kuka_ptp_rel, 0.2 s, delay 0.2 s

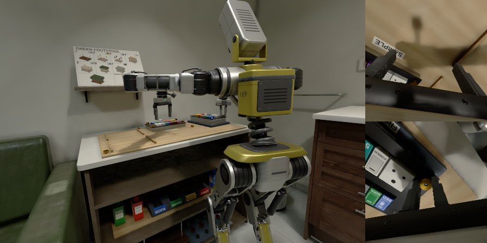R joints 86 18 -86 61 -94 91 55, 562 -114 886, 0 0 -100, -21 -98 0, 22. L joints 100 74 -97 107 -87 92 -107, 402 364 926, 0 0 -100, -65 76 0, 110. Torso joints 357. Base. Camera -634 421 1075, 97 -17 -18, -18 -98 -4

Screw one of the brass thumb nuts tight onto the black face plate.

R: PTP_REL {A1 0.16, A2 -0.08, A3 -0.34, A4 -0.21, A5 0.28, A6 -0.16, A7 -24.59}
R: GRIP(37.2)
L: PTP_REL {A1 -0.01, A2 -0.06, A3 -0.01, A4 -0.07, A5 0.01, A6 0.00, A7 -0.01}
